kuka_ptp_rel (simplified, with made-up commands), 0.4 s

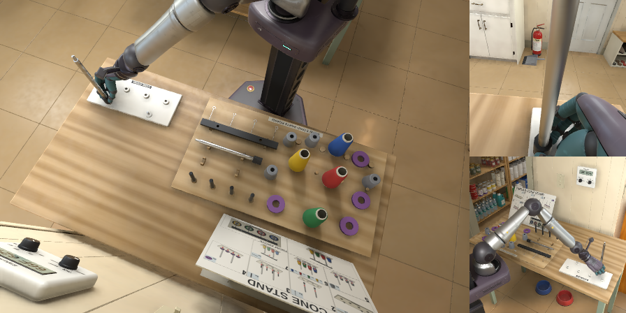R joints 0 64 -35 84 26 0 64, 656 -304 45, 50 4 -87, 7 -100 -1, 18, tips 14 29 124, 21 63 126, 4 62 125, -12 56 121, -28 58 109. Torso joints 754. Base. Camera 764 361 871, -27 -20 -94, -65 76 2

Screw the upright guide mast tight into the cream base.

GRIP(20.5)
SET_thumb({thumb_x -4.1, thumb_y -25.6, thumb_z 8.1})
SET_index({index_x 0.3, index_y 18.9, index_z 4.9})
SET_middle({middle_x -1.0, middle_y 8.9, middle_z 2.8})
SET_ring({ring_x 0.0, ring_y 2.0, ring_z 0.0})
SET_little({little_x 0.1, little_y 2.6, little_z 0.0})
